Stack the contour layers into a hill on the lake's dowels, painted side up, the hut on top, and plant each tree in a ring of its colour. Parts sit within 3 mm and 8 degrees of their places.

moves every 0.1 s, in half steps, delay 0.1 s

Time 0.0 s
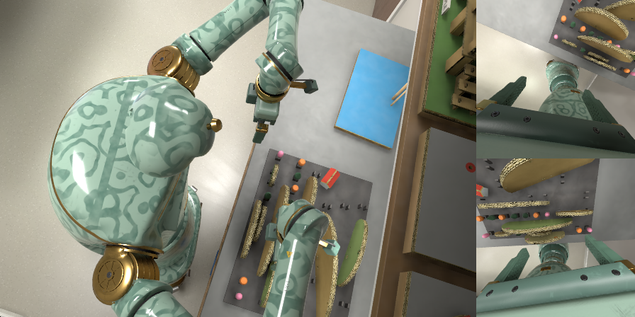C569 R549721282499600500488500401110e525669214 L538702352500600499488499401110e542668421

hold
R499496501 L497496500
R497486500e496488502 L497486500e494486500
R497472500e490474502 L497474500e490472502
R497460500e487460502 L496462499e485460502
R497452500e487456505 L494452500e483454501
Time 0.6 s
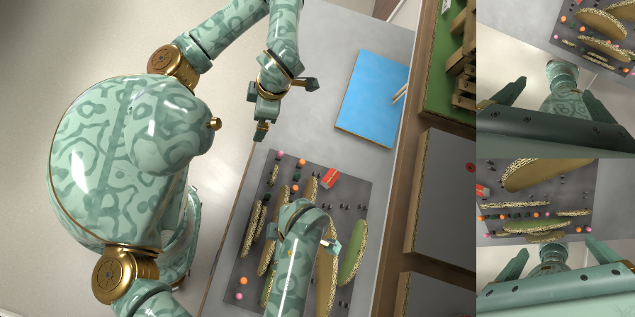C569 R549717282499600500488500401110e523664215 L538698352499600500489499401110e540663421

R497450500499500499500e487454505 L497450500e483452501
R499454501e487454505 L500454500e486454501
R500460500e489456503 L500458500e487456502
R499456499e487454502 L500454500499500499500e486454501
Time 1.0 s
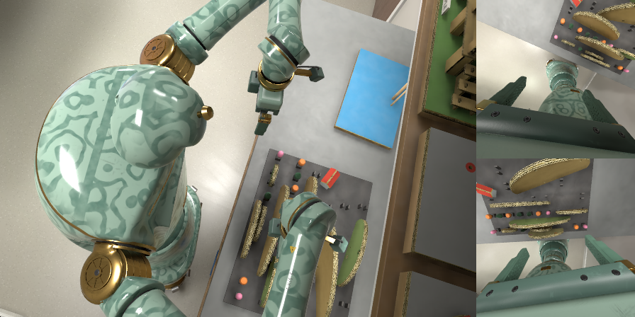C569 R549707282500600499488499401110e520655216 L537688352499600500488500401110e537653421

R499454499e487454502 L499454499e486452501
R500454500e489452503 L497454500e486452501
R500456500e489454503 L499456501e487452499
R500456500e489454503 L500456500e489454500
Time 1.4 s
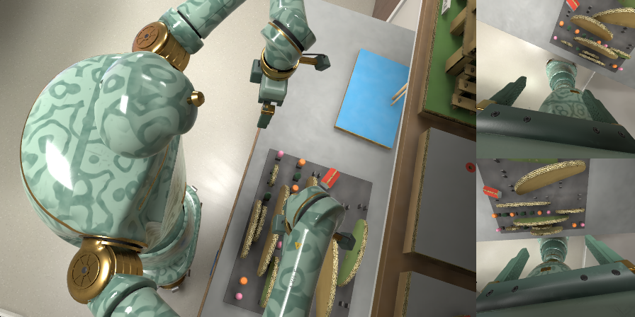C569 R549698282500600499488499401110e518645217 L537679352500600499488499401110e534643422

R500456500e489454503 L500456500e490452499
R499454501e490454505 L500454500e490452499
R499452501e490452505 L500452500e489450498
R500456500e492456503 L500456500e490452499
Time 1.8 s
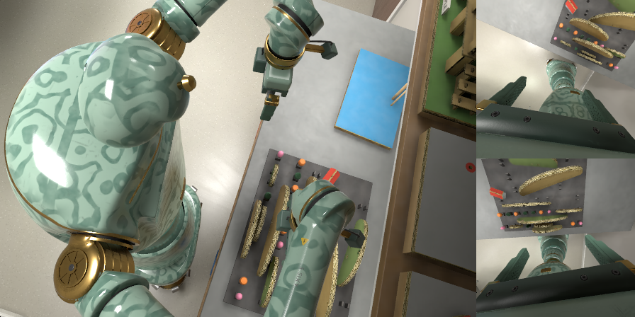C569 R549687282500600499488499401110e516635218 L538668352500600499488499401110e532633422

R500458500e492456503 L500458500e490454499
R500460500e492458503 L500458500e493456499
R500460500e493458502 L500460500e493456499
R500464500501500501500e494460500 L500464500e494456500
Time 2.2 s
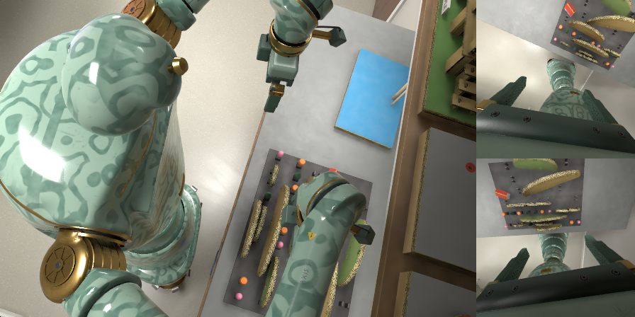C569 R549679282500600499488499401110e515626219 L538661352500600499489499401110e530624422

R500474500e496466502 L500474500501500501500e496466502
L500488500e497480500
R501496499
hold
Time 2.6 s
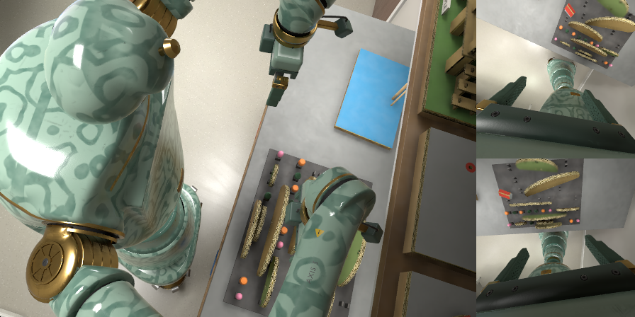C569 R549675282499600500488500401110e514621219 L538656352499600500489500401110e530619422

hold
hold
R493504499497504500500 L500504506
R488516495494510503500 L506512514
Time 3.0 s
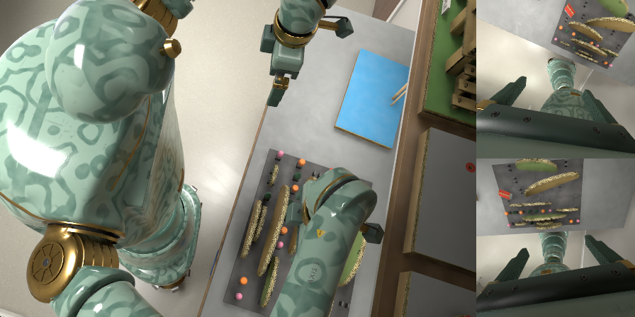C569 R549675282499600499487499401110e514621219 L538657352500600500489500401110e529619422

R478534491490518507500 L512526525
R468552487485526511500 L520538535
R457574482479536514500 L523548543
R448588479475544515500 L523550546
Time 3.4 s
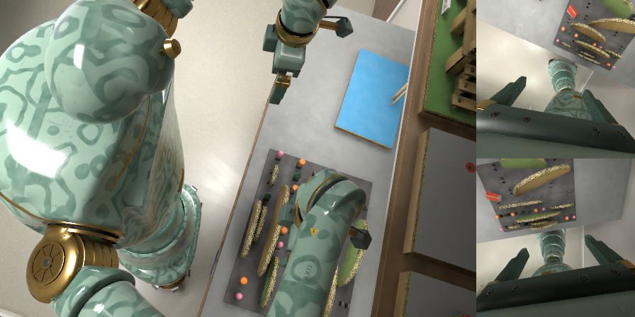C569 R544684279493599492473490404110e516625219 L541663357499600500488500401110e528625428

R441594478472548515500 L523550546
R438592478471548517500 L523550543
R435592476471548517500 L523550543
R434592477472548515500 L524548544499500499500
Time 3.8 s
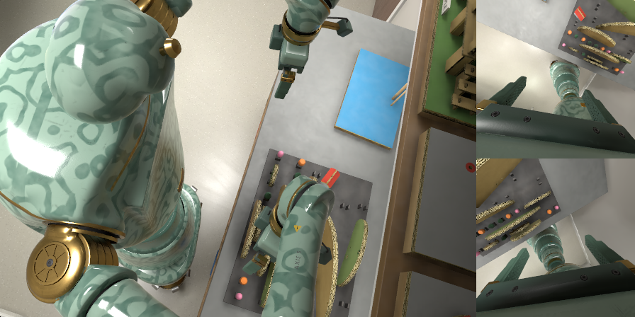C569 R530706274473593476442464426110e522635222 L547676368499600500488500401110e524632436

R433592479472548512500 L524548544
R430590479471548514500 L523550543
R427590479471550514500 L521548542
R427588482471548514500 L521542539
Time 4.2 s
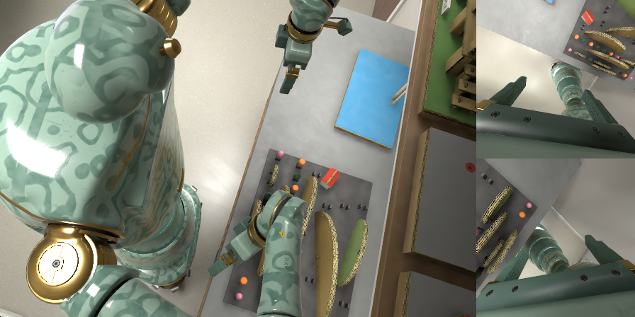C569 R516725270454584470427445460110e525650222 L552686378499600499488499401110e519639442

R423586483469548513500 L517532529
R422582485469548513500 L509520519
R419582485471548511500e474592484 L503508508
R417582486469548510500
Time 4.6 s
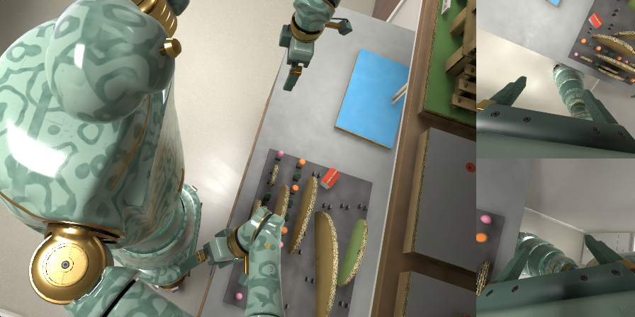C569 R501741267438573471425434495110e522669220 L555691382500600499488499401110e517641444

R415578489468548511500
R416576491468546511500
R413576491468546511500
R412574492466546510500
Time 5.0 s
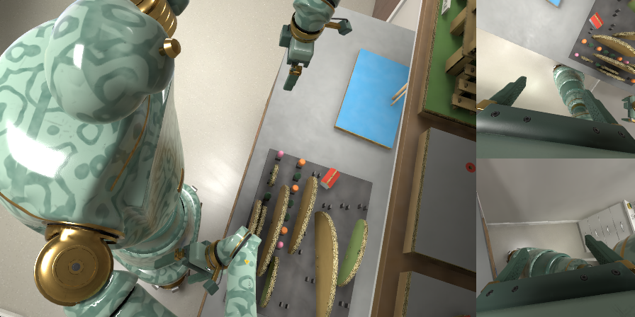C569 R484758265423561478436432535110e513686217 L555691382500600499488499401110e517641444

R409572492466546510500
R409572492466546510500
R411570494466546510500 L500500500
R409570495465546508500
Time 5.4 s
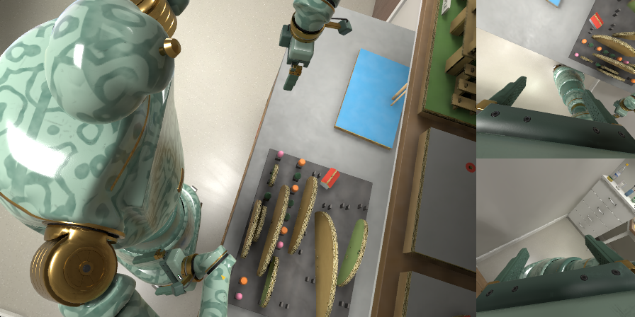C569 R465773263414550492460441570110e500699214 L555691382500600499488499401110e517641444

R411570496465544508500
R408572497462544509500
R409572498462542509500
R409572501461542510500
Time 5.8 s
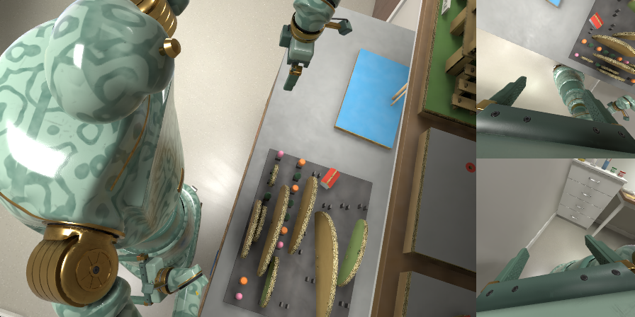C569 R446788263410543508489461592110e485709214 L555691382500600499488499401110e517641444

R408574502459540509500
R408574502458540507500
R408572505458538507500
R408570505458538507500
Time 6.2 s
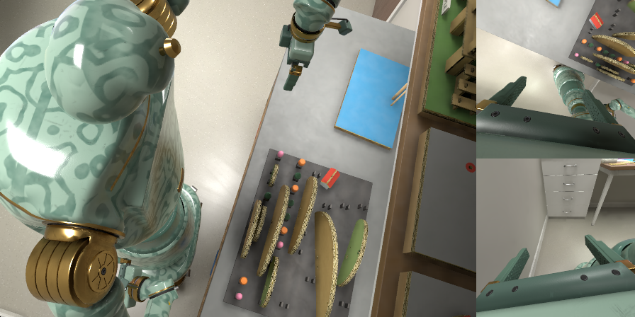C569 R424806264412540523523495597110e470718219 L555691382500600499488499401110e517641444

R410568506458536505500
R411566505455536505500
R413562506455536505500
R417556505456534503500
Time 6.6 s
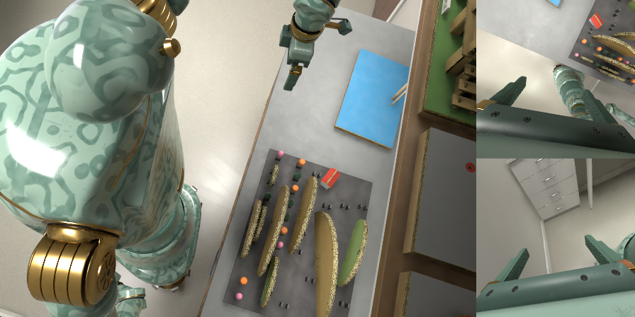C569 R405819265417545533547526584110e455725229 L555691382500600500488499401110e517641444

R428546504462528500500
R442534504467522500500
R460522502479516499500
R475514501487510499500
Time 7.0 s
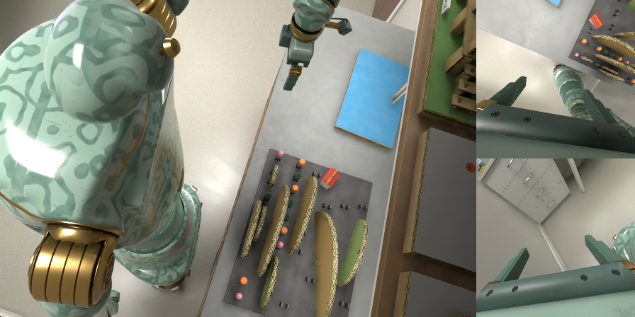C569 R393827266422551536559544567110e446728238 L555691382500600500488500401110e517641444

R490508499493504499500
hold
hold
hold
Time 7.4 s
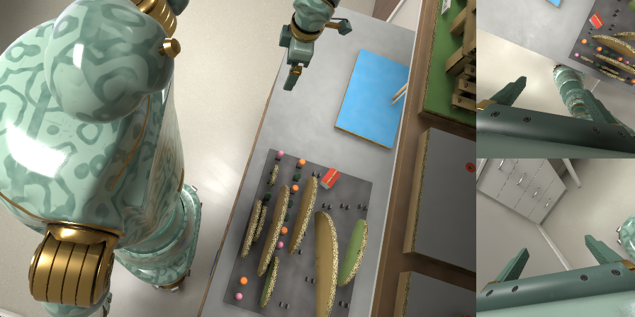C569 R391828266423553536562547563110e444728239 L555691382500600500488500401110e517641444

R500500500
R500506500e500506497 L500506500e503510500
R499518501e501518496 L500518500e504526501
R499530501e503532497 L500534500e504542501
R500542500e503544511 L501544501e507550501
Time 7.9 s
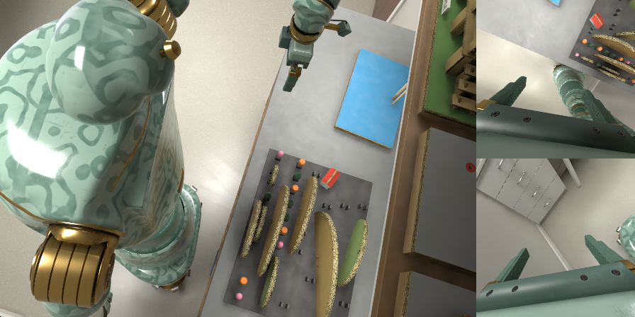C569 R391831266423553536561547564110e445731239 L555694382500600499488499401110e517646444

R499554499e504552539 L500554500e507556501
R499550501e503550530 L500550500e507554501
R499544501e505544513 L500544500e507550501
R499542499e504542504 L500540500500500500500e507546501
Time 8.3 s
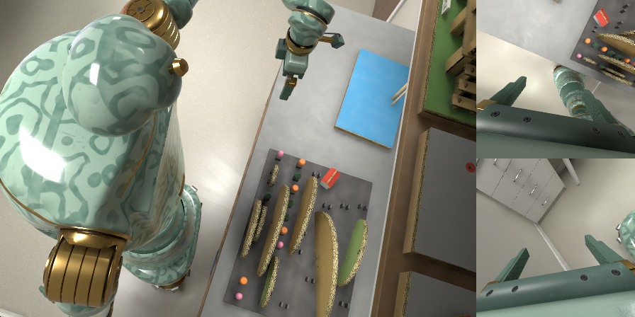C569 R391840267423553536561547564110e446741244 L555705382500600500488499401110e519657445

R501542499e505544507 L500542500e507546501
R500538500e504540498 L500540500e507546501
R500538500e504540504 L500538500e507546501
R500538500e504540501 L500536500e507544501
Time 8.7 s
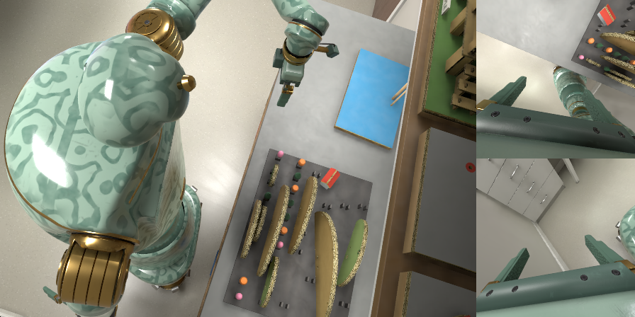C569 R391850266423553536561547564110e447750245 L555714382500600500488500401110e520667445

R500538500e504540501 L500536500e506544503
R500538500e504540498 L500538500e506544503
R499538501e504542501 L497538500e507544501
R500540500e506542505 L499538501e506546503
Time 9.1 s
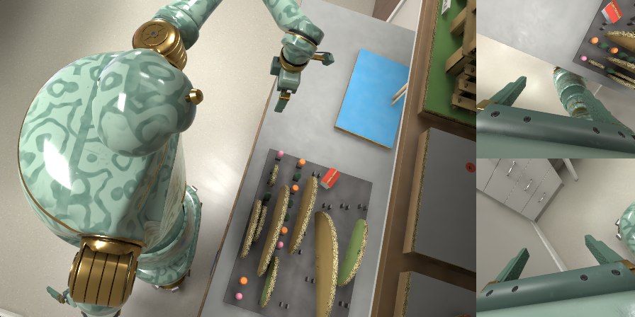C569 R391857266423553536561547564110e448758245 L555721382500600499488499401110e521676446

R501540499e507542504 L499538501e507546501
R503536500e508536480 L500532500e509544502
R503524500e506526462 L499518499e507536501
Le504518501
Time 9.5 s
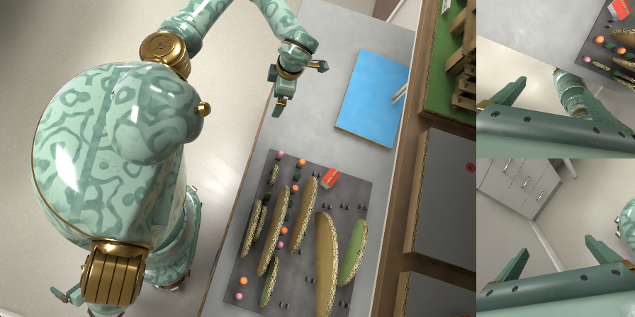C569 R391865266423553536561547564110e449766242 L555729382500600499488499401110e522685446

L497500500
hold
R499500501
hold
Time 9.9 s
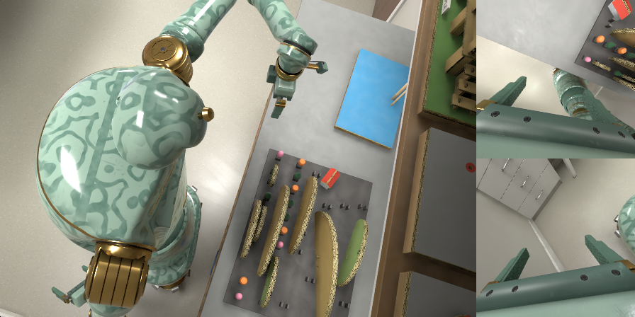C569 R391865266423553536561547564110e449766241 L554729382500600499488499401110e522686446

hold
L499500499499498501500
L495500493496498502500
L494502486493496505500
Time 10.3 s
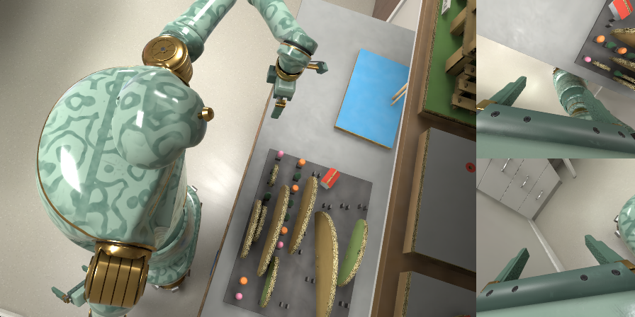C569 R391865266423553536561547564110e449766241 L554729382499600498489498401110e522686446

L491504481489492506500
L488504475485488511500e497496500
L482502467479484514500e494496503
L480498460477480517500e496498502
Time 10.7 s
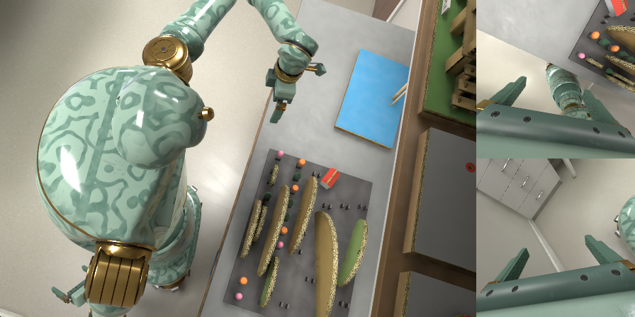C569 R391865266423553536561547564110e449766242 L552729376493599488498487401110e522686447

L477496451473476521500e497500500
L477490446470470524500e494502503
L475484439466464531500e494502503
L475476433463460537500e494502503
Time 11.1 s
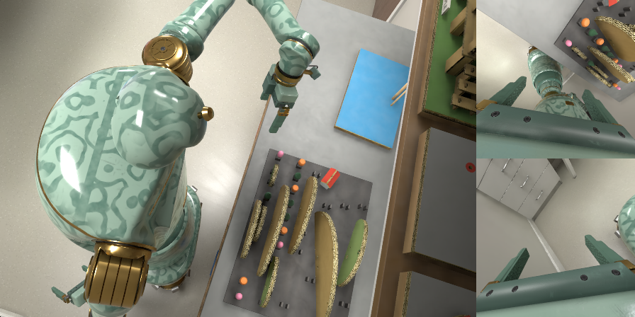C569 R391865266423553536561547564110e449766242 L547728365481592465523469408110e521686447

L480464427461454543500e493502505
L487452426460448550500e492504506
L497438427458442557500e492504506
L510428430457438567500e490504507
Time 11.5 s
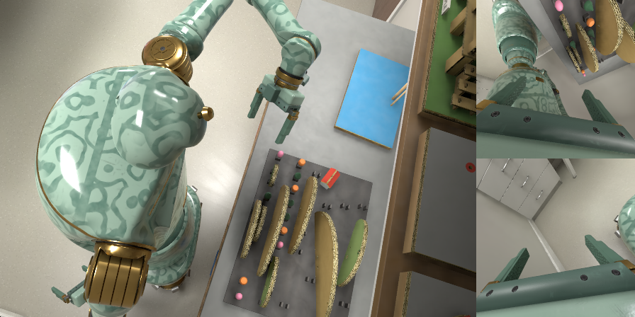C569 R391865266423553536561547564110e449766242 L544718350472568433565462434110e520686448

L526422437458434575500e489504506
L546416447458430584500e489504506
Re501500499 L566418461458428589500e489504506
L588424478457426597500e489504506
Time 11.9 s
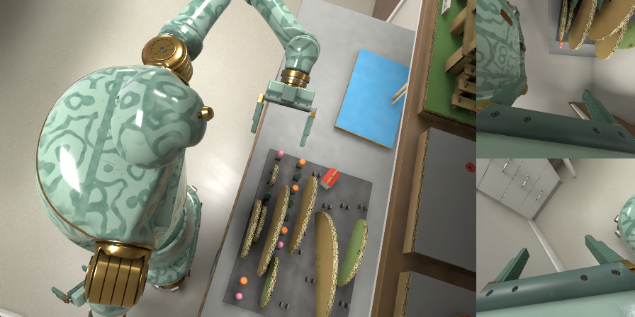C569 R391865266423553536561547564110e449766242 L553702338484531406599500484110e519687449

L607436496457428602500e489504506
L619454515458428608500e492502506
L627476536456428612500e489506506
L627502552456430612500e489508506
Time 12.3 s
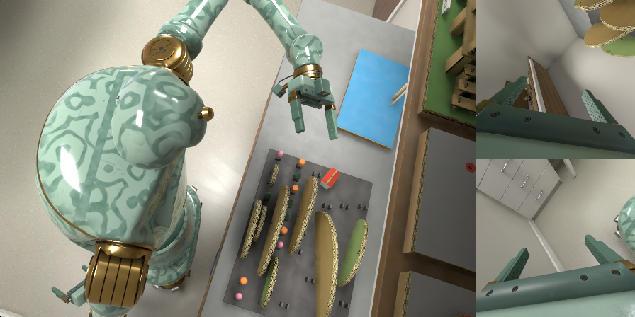C569 R391865266423553536561547564110e449766241 L577692341524504403568570520110e517687450

L623528567456430612500e489506506
L611552578456430609500
L591570584457432605500
L571586585460436599500e492502503
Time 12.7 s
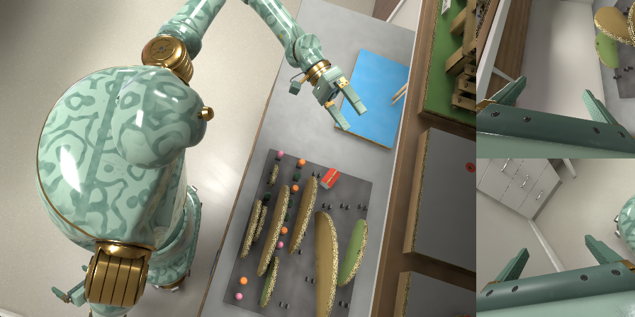C569 R391865266423553536561547564110e449766241 L600702356563512424488599506110e515688450

L549598583463436596500
L524606580467440592500
L506604573471444585500
L490598564473446579500
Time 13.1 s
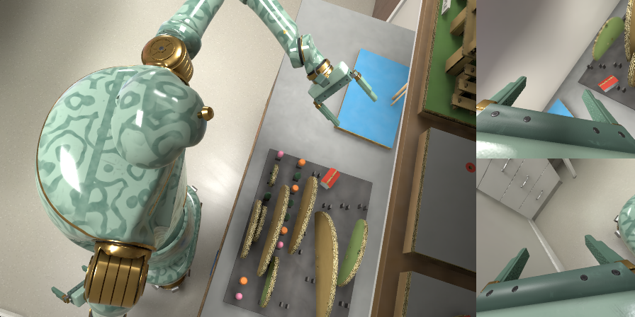C569 R391865266423553536561547564110e449766242 L606723373574543448436569466110e514689451

L475590553479450573500
L465582547483456566500
L459572538485460560500e501492501
L457562531488466551500
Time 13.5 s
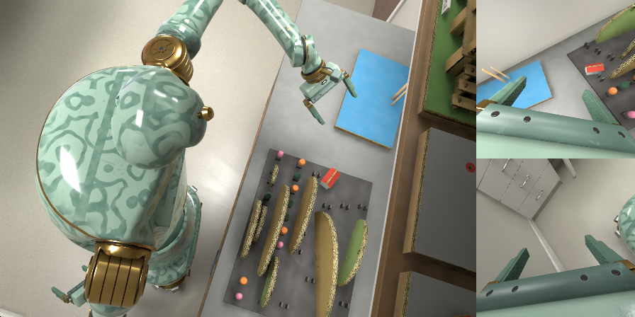C569 R391865266423553536561547564110e449766242 L598742384559573465430524433110e513689451

L461548524492470544500
L463540520493474540500
L465530514496480531500
L472522510495486523500
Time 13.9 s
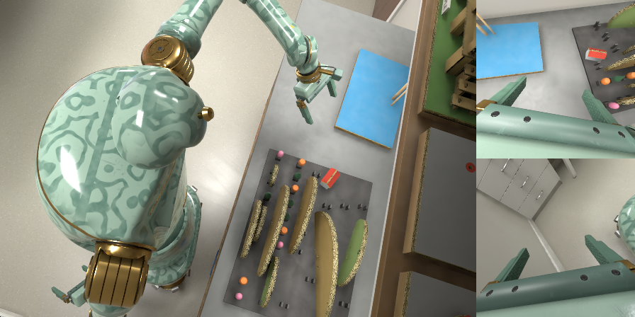C569 R391865266423553536561547564110e449766241 L591749387546584470438505421110e513688451

L480514506496490516500
L490508505
L496502502500498503500
L499500499501500501500
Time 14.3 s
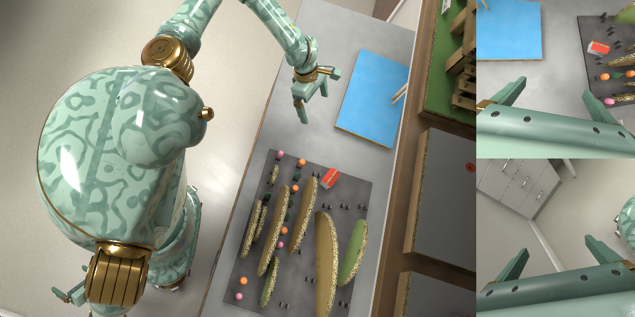C569 R391865266423553536561547564110e449766241 L589752388541586471442500418110e513689452

hold
hold
L508496497
L517490491501500501493
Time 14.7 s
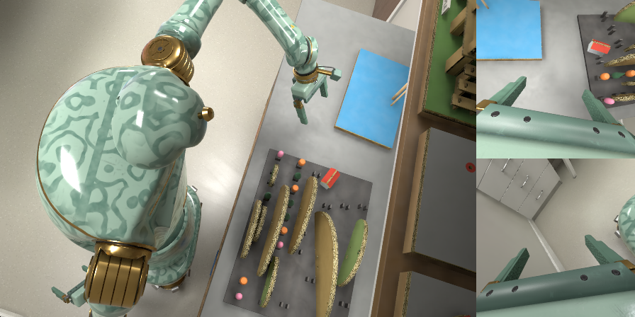C569 R391865266423553536561547564110e449766241 L590751388541587471442500419109e514688451

L530482482
L544474476503502503460
L562460468501502501460
L575446466500500500464e563462455
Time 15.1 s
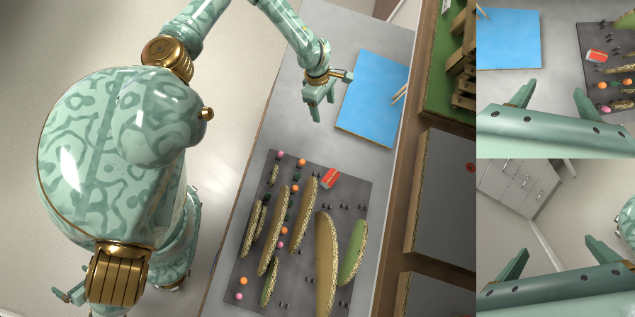C569 R391865266423553536561547564110e449766241 L598746383539588472441500419063e523685446

L581436466
L578430469500500497500
L565440473498500496500
L552452480
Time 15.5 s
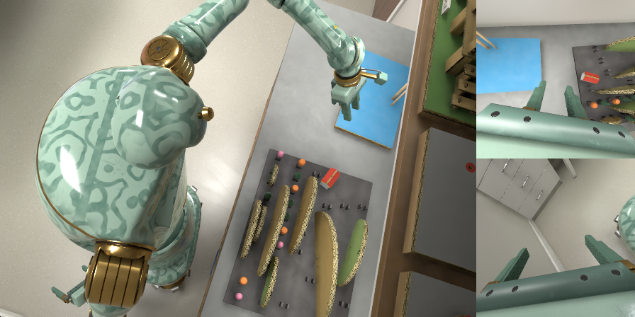C569 R391865266423553536561547564110e449766242 L615732376540587471442500419038e534678436

L535466489
L521478492499500499500
L508490497
hold
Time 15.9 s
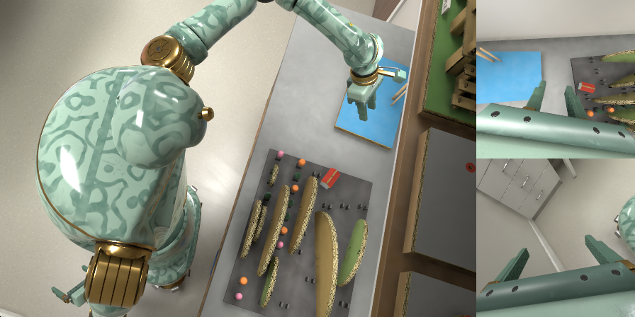C569 R391865266423553536561547564110e449766242 L619728374541587471441500419038e538676432

hold
B499501498
B498503491
B496507482
B493511472
